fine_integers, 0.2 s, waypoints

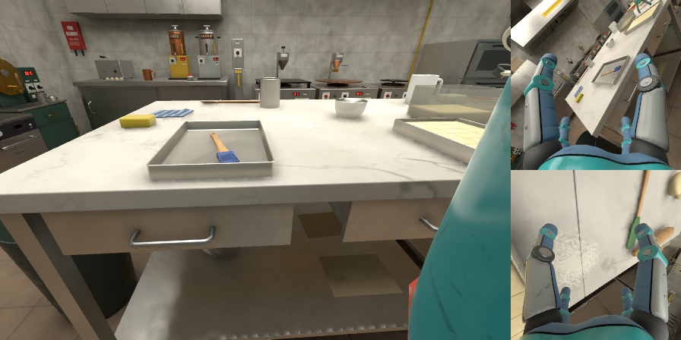R -42 -920 77, -44 -44 -78, -89 10 44, 126, tips 0 -72 123, 73 0 123, 0 73 123, -73 0 123. L 402 127 227, 13 -99 -7, -99 -13 -2, 126, tips 0 73 123, 73 0 123, 0 -73 123, -73 0 123. Camera 137 -69 185, 59 -67 -45, -75 -66 0
-4211,-91971,7737,17524,-17390,21,12610,0,-7246,12321,7292,0,12312,0,7287,12304,-7291,0,12290,40242,12681,22675,13547,-12051,12814,12610,0,7274,12311,7282,0,12307,0,-7281,12307,-7281,0,12307

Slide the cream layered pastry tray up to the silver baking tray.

-3944,-91780,6431,17516,-17405,27,12610,0,-7255,12351,7235,0,12300,0,7315,12303,-7242,0,12276,40238,12699,22678,13542,-12054,12820,12610,0,7274,12311,7282,0,12307,0,-7281,12307,-7281,0,12307
